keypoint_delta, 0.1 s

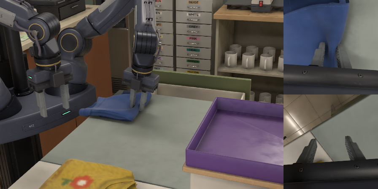R -258 473 1010, 0 100 0, 74 0 67, 59. L -40 582 1238, -16 98 7, 91 18 -38, 23. Base. Camera 760, -2 40 92, 100 4 0

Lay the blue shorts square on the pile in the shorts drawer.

R500500500 L501504500486498506499499500 B500500500
